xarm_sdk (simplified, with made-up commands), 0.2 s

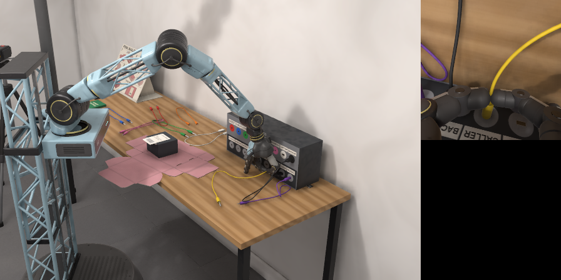R 886 43 37, 29 5 -95, -64 75 -16, 0, tips 0 -13 156, 30 108 170, 0 9 159, -30 95 176. Base. Camera 612 -1929 1112, 1 91 -42, 100 -1 0
arm.set_servo_cartesian([886.4, 43.5, 36.9, -170.4, 14.5, -136.8])
arm.set_gripper_position(0)
arm.move_thumb(0.0, -12.5, 156.2)
arm.move_index(30.3, 107.8, 170.3)
arm.move_middle(0.0, 9.0, 158.5)
arm.move_ring(-30.3, 95.0, 176.5)
base.move(0.0, 0.0, 0.0)

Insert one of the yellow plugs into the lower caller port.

arm.set_servo_cartesian([892.6, 50.4, 34.8, -169.6, 14.9, -136.3])
arm.set_gripper_position(3)
arm.move_thumb(0.0, 4.1, 145.7)
arm.move_index(30.3, 105.7, 171.4)
arm.move_middle(0.0, -20.3, 138.1)
arm.move_ring(-30.3, 95.1, 175.9)
base.move(0.1, 0.0, 0.0)
